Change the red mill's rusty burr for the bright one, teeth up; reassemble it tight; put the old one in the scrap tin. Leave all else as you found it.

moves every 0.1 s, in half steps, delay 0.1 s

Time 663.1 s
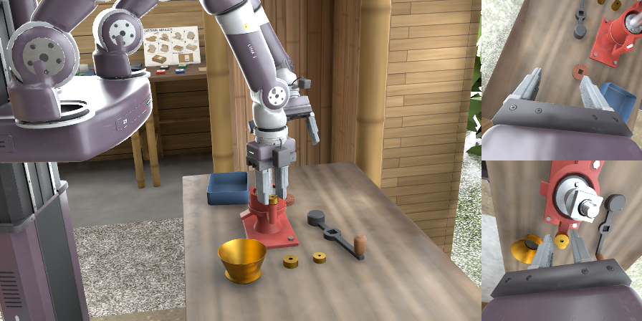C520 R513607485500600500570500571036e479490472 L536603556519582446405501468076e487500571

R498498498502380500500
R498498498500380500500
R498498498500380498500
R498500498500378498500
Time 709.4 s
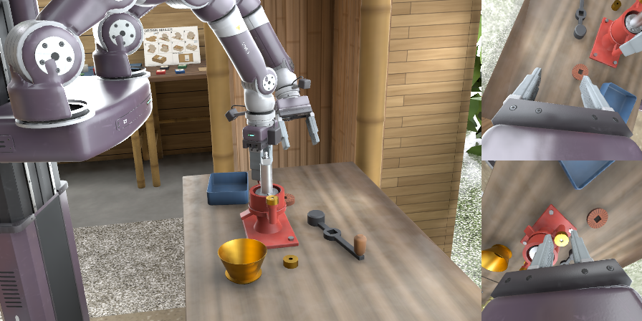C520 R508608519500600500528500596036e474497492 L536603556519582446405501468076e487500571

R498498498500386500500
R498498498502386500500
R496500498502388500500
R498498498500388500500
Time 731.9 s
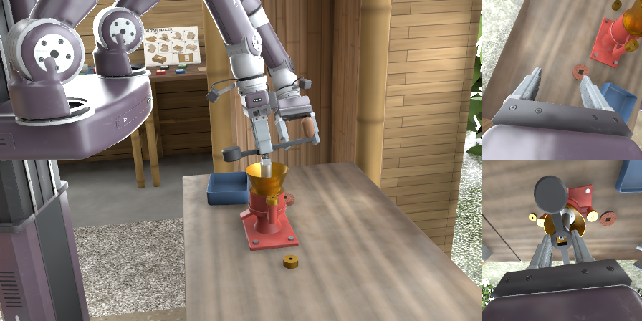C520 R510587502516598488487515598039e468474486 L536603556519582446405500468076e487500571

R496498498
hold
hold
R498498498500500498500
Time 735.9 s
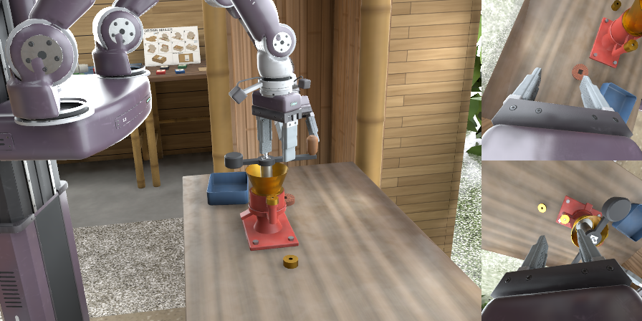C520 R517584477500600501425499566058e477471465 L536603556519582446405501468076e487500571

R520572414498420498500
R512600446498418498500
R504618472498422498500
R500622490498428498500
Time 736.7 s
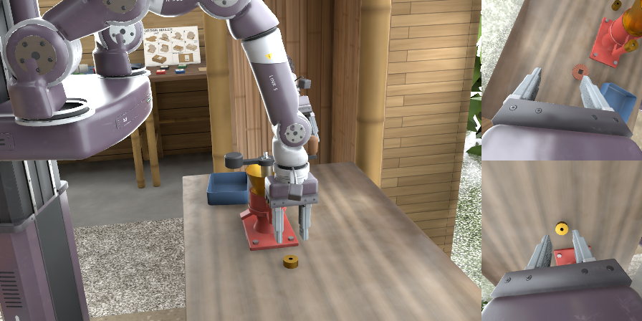C520 R521622464499600500402499478042e492500459 L536603556519582446405501468076e487500571

R498518500
R498506500500498498500
hold
hold
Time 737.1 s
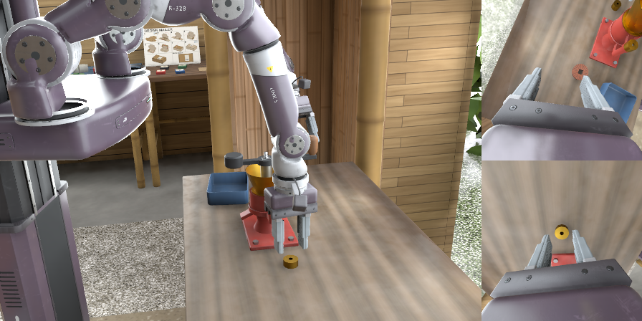C520 R521626464500600500404500471042e493505460 L536603556519582446405501468076e487500571

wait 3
R498516498
R498532500
R498540500
R498538500500498498500
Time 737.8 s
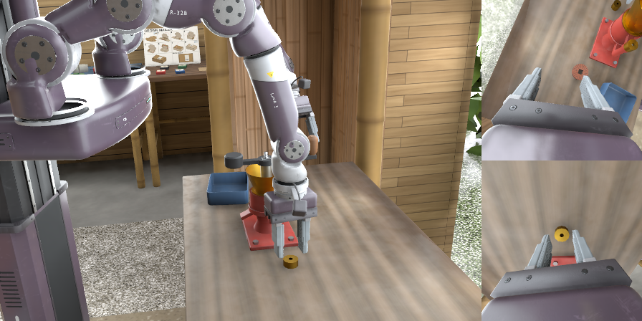C520 R521630464500600500404500471042e494510460 L536603556519582446405501468076e487500571

R498524498
hold
hold
R498498500502500500476
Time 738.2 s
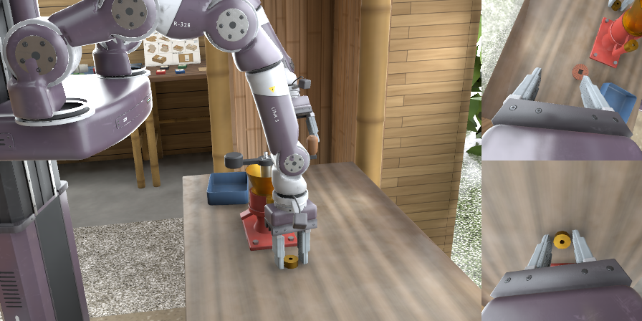C520 R521635464501600500405501470042e494513460 L536603556519582446405501468076e487500571

hold
R498498498
hold
hold
hold
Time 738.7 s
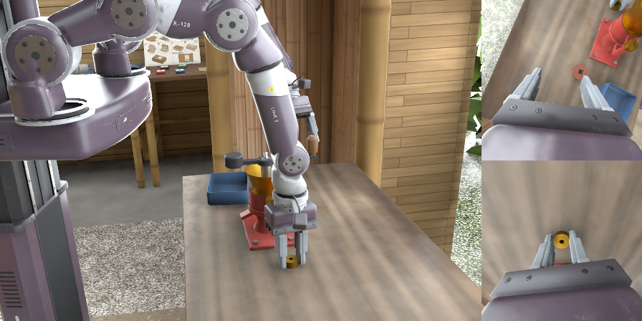C520 R521635464501600501405501470031e494513460 L536603556519582446405501468076e487500571

R498490498
R498480498500498500500
R498460498500488500500
R498440500500472500500
R500408500500456500500
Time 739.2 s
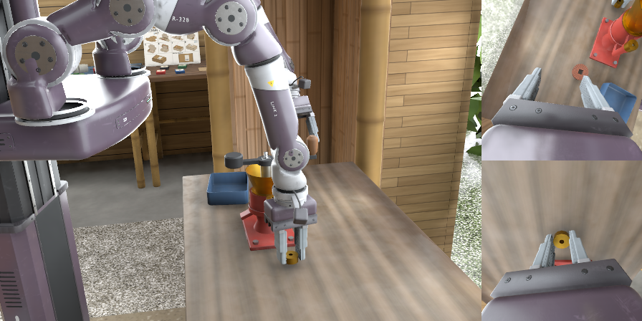C520 R521631464501600501406501467031e493509460 L536603556519582446405501468076e487500571

R498384500500442500500
R494370504500432500500
R492368516498426500500
R486380544498422502500
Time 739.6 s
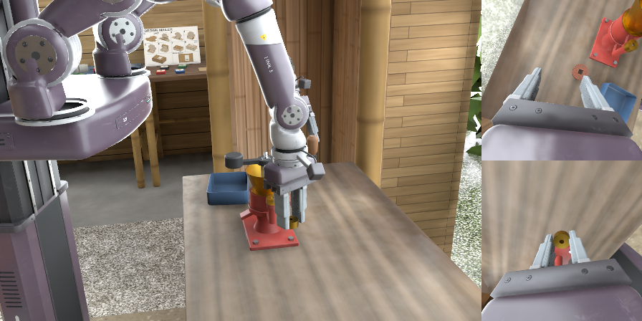C520 R520605465502600501430502428031e485484460 L536603556519582446405500468076e487500571

R478398576500420502500
R470422602500422502500
R466440616500428502500
R466454614502434502500
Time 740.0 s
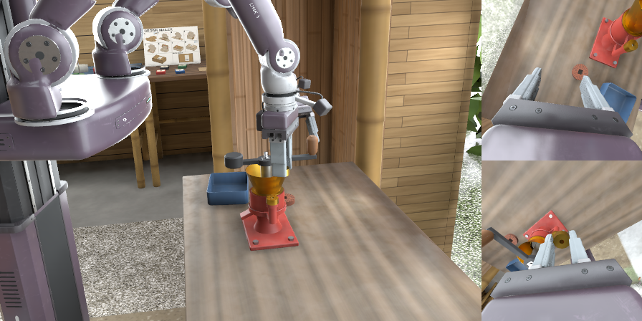C520 R517587479501600500473500404031e477473467 L536603556519582446405501468076e487500571

R470466600502440500500
R480492568502450500500
R488516538502460500500
R494522514502478500500
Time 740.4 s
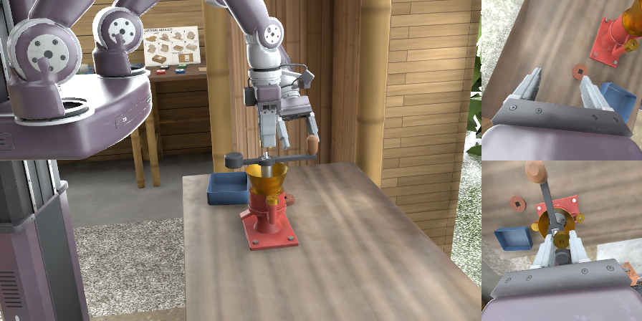C520 R511581500501600500520500402031e471472479 L536603557519582446405501468076e487500571

R496514502
hold
hold
hold
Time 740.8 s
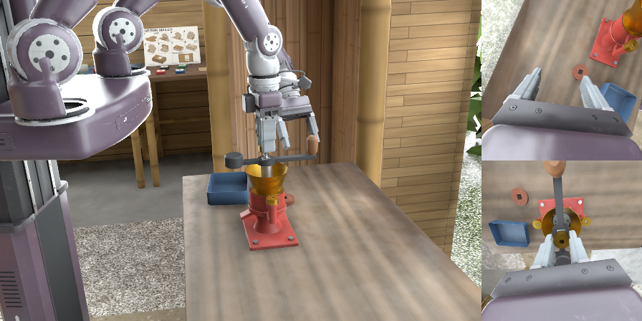C520 R511584501501600501526500403031e472473479 L536603556519582446405501468076e487500571

hold
hold
R498498498500498502500
hold
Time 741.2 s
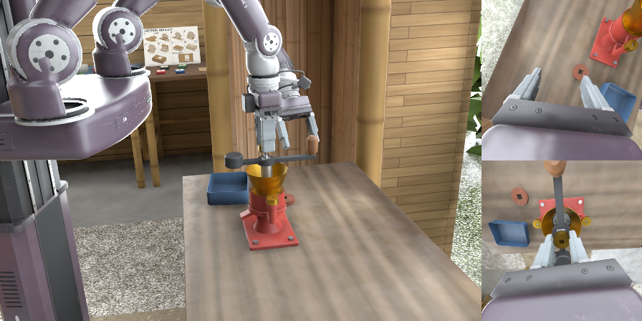C520 R510584502500600500526500403031e472473479 L536603556519582446405501468076e487500571

hold
hold
R500498500
R500498500498502498500
R498502500
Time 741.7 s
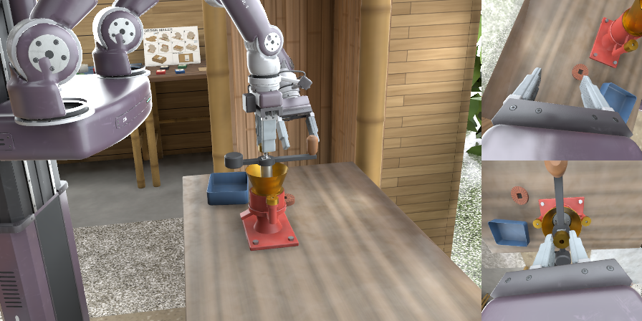C520 R511584502500600500526500404031e472473479 L536603556519582446405501468076e487500571

R498506500500500500500
R498508498
R498508498
R498510498
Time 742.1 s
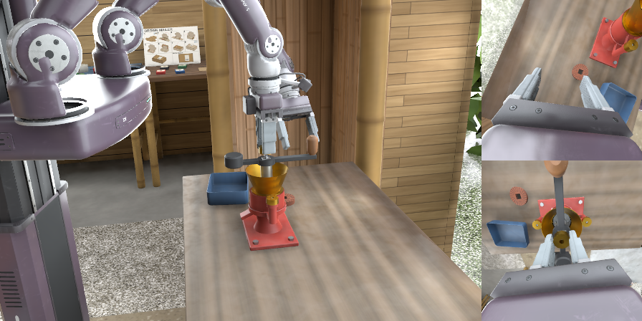C520 R511586502500600500526500403031e473475480 L536603556519582446405501468076e487500571

R498508498
R498504498
R498498498
hold
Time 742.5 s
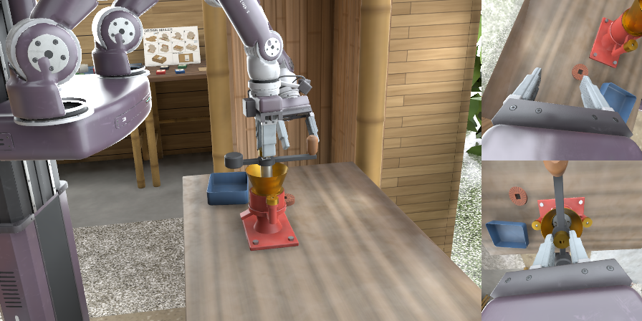C520 R511586502500600500526500403031e473475480 L536603556519582446405501468076e487500571

hold
hold
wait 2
R498498498500550500500
R498500498500600500500
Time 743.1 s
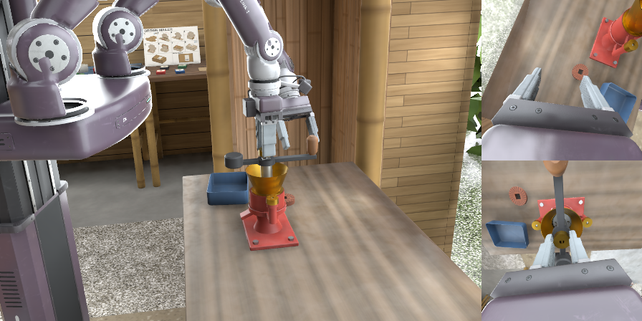C520 R511586502500600500523500403031e473475480 L536603556519582446405501468076e487500571

R498500500500620500500
R498500500500622500500
R498500500500622500500
R498500500500622500500
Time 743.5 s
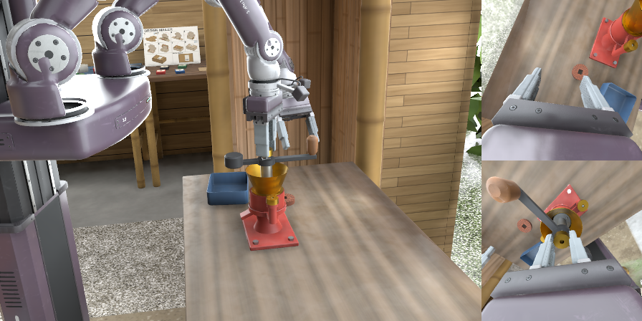C520 R511587502500600500440500420031e473475480 L536603556519582446405501468076e487500571

R500500500500622500500
R500500500500622500500
R500500502500622500500
R500500502500622500500
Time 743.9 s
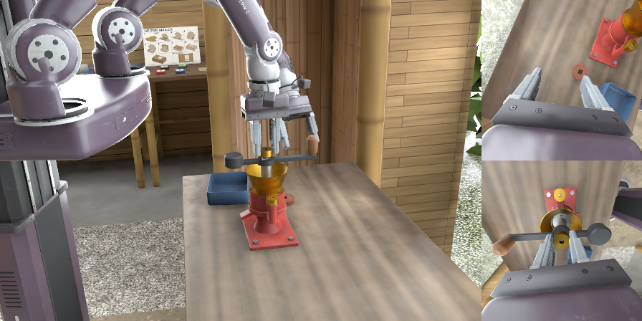C520 R510587502500600500400500496031e473475480 L536603556519582446405501468076e487500571

R500500502500622500500
R502500502500622500500
R502500502500622500500
R502500500502622500500
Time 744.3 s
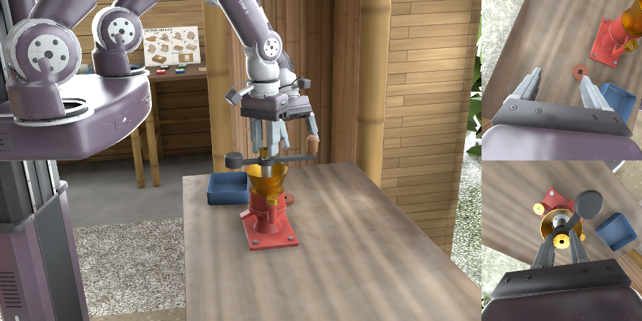C520 R510587502500600499435501576031e473476480 L536603556519582446405501468076e487500571

R502500500502622498500
R502500500500622498500
R502500500500622498500
R502500500500622498500
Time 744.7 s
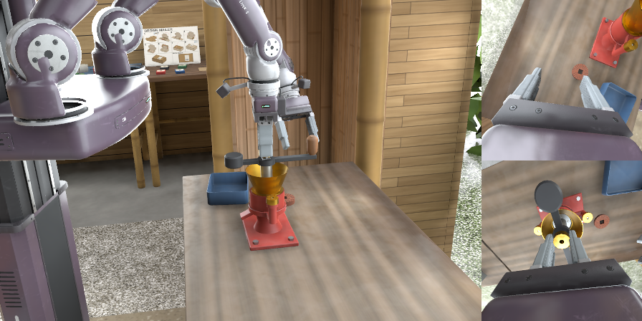C520 R510587502500600500518500598031e473476480 L536603556519582446405501468076e487500571

R502500498500622498500
R502500498500622498500
R502500498500622498500
R502500498500622500500
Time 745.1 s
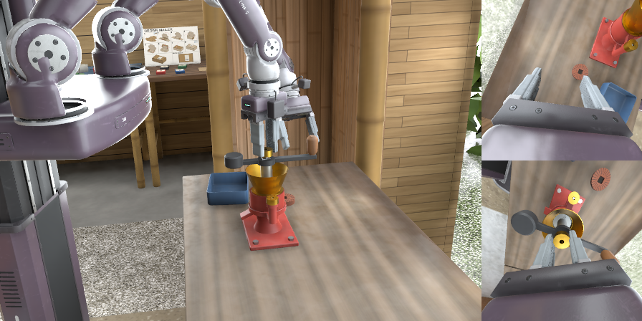C520 R510587502500600500588500548031e473476480 L536603557519582446405501468076e487500571

R502500498500620500500
R500500498498622500500
R500500498498622500500
R500500498500614500500
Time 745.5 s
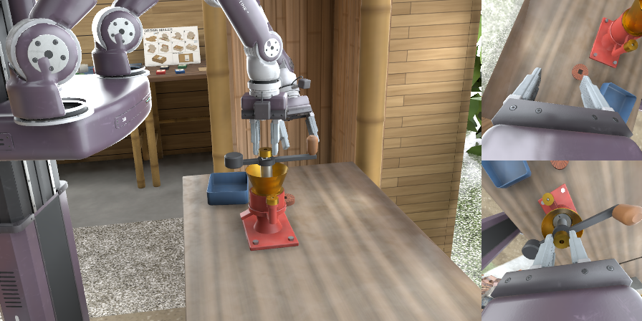C520 R511587502500600500592500462031e473476480 L536603556519582446405501468076e487500571

R500500498500572500500
R500500498500528500500
hold
hold
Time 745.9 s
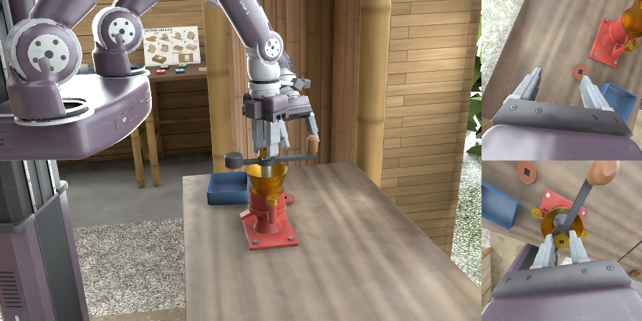C520 R511587502500600500568500426031e473476480 L536603556519582446405501468076e487500571

R498498498500500500500
hold
hold
hold
R498498498500450498510
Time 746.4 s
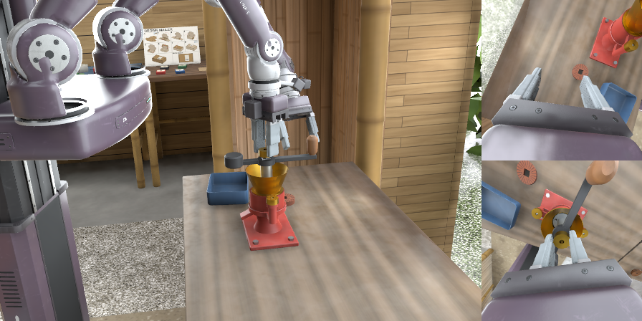C520 R511587502500600500567500426031e473476480 L536603556519582446405501468076e487500571

R500500498500400500500
R498500498500380500500
R498500498502380500500
R498498498502378500500
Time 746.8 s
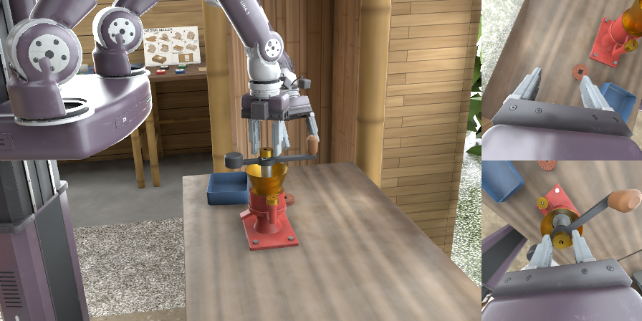C520 R511587502500600500599500485041e473476480 L536603556519582446405501468076e487500571

R498498498500380500500
R496498498500380500500
R496498498500380500500
R498498498500378500500
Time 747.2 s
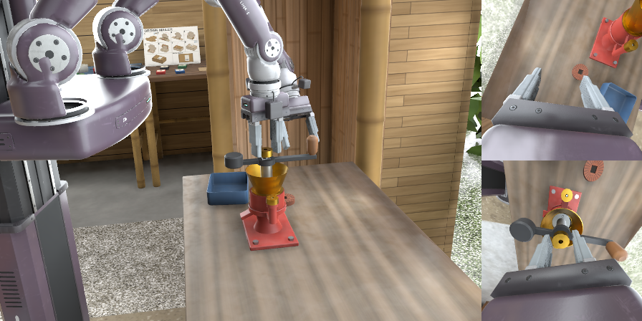C520 R511587502500600500575500567041e472476480 L536603556519582446405501468076e487500571

R498498498500378500500
R498498498500380500500
R498498498500380500500
R498498498500380500500
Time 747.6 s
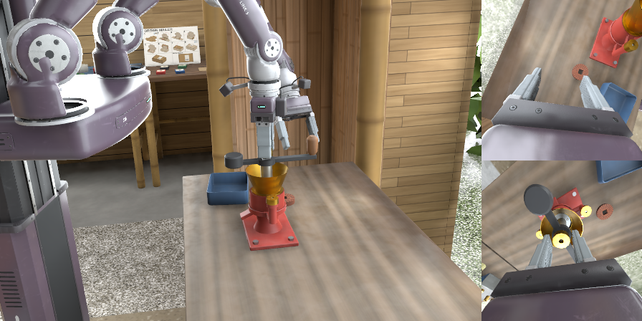C520 R511587502500600500506500600041e472476480 L536603556519582446405501468076e487500571

R498498498502380500500
R498498498502380500500
R498498498500378500500
R498498498500378500500
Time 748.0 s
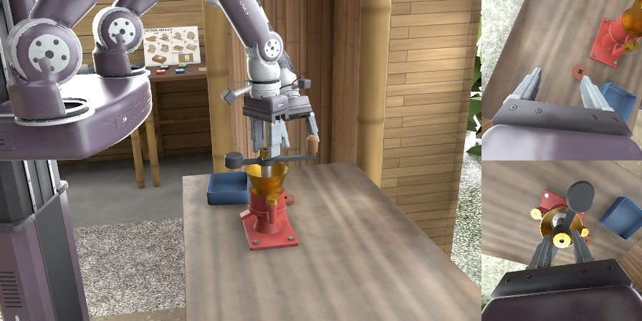C520 R511587502500600500420500560041e472476480 L536603556519582446405501468076e487500571

R498498498500380500500
R498498498500380500500
R498498498500380498500
R498498498500378498500
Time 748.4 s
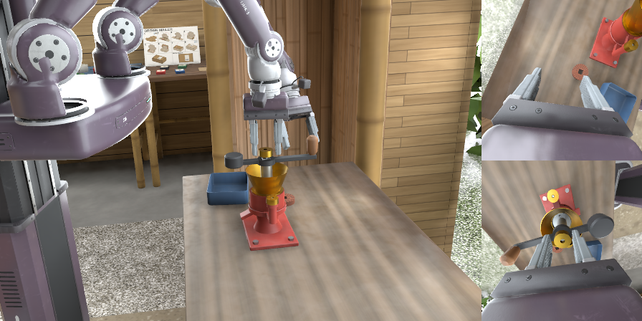C520 R511587502500600500403500476041e472476480 L536603556519582446405501468076e487500571

R496498498500380500500
R496498498500380500500
R498500498502380500500
R498500498502378500500
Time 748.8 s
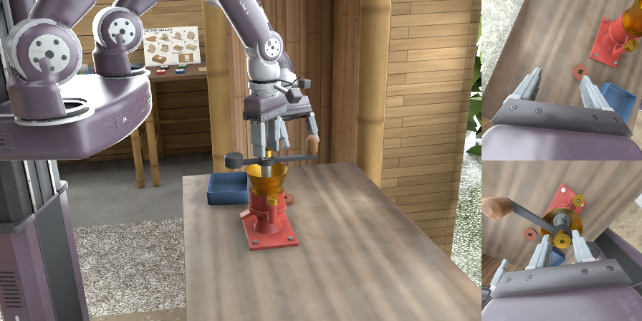C520 R511587502500600500457500410041e472476480 L536603556519582446405501468076e487500571

R498498498500396500477
R498498498500476500500
R498498500500566500500
R498498500500612500500
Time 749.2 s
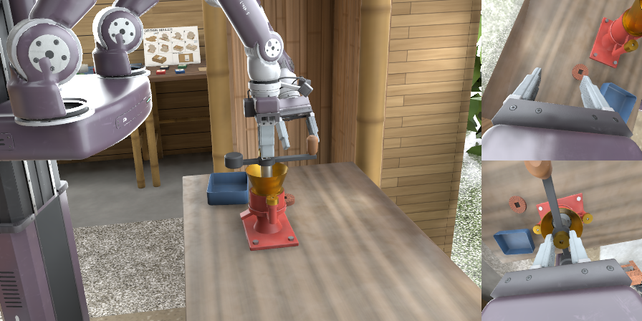C520 R511587502500600500505500400031e472476480 L536603556519582446405501468076e487500571

R498498500500622500500
R498498500500622500500
R498498500500622500500
R498498500500622500500
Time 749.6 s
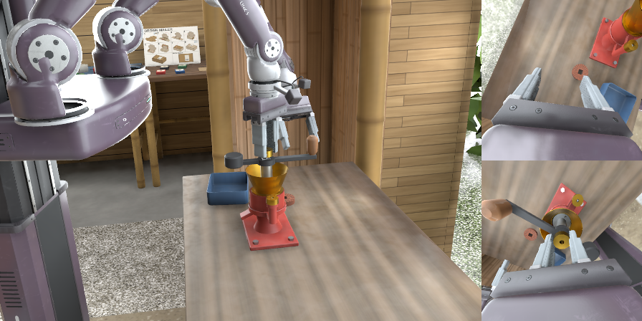C520 R511587502500600500421500438031e472476480 L536603556519582446405501468076e487500571

R500498500498622500500
R500498502498622500500
R500498502500620500500
R500498502502622500500
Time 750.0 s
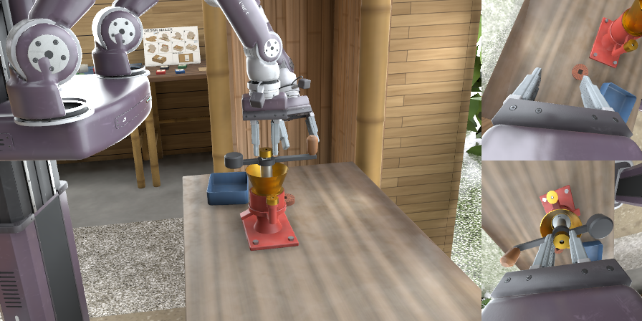C520 R510587501500600499402500522031e472476480 L536603556519582446405501468076e487500571

R500498502502622500500
R502498502502622498500
R502498500500622498500
R502498500500622500500
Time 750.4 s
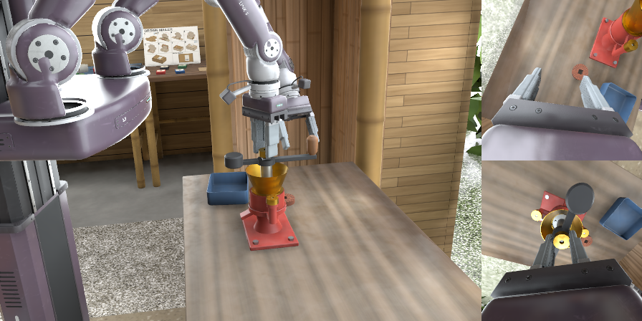C520 R510587502500600499455500589031e472476480 L536603556519582446405501468076e487500571

R502498500500622498500
R502498500500622498500
R502498500500622498500
R502498498500622498500
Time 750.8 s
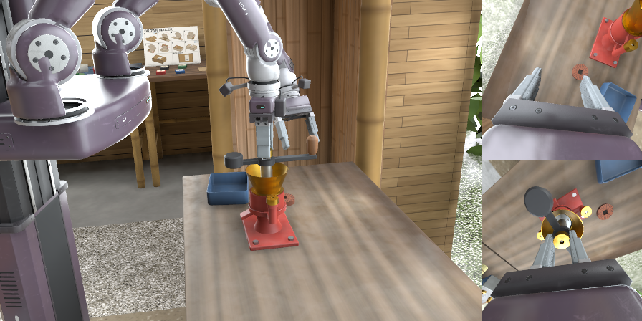C520 R510587502499600500540500591031e472476480 L536603556519582446405501468076e487500571

R502498498500622498500
R502498498498622498500
R502498498498622500500
R502498498500622500500
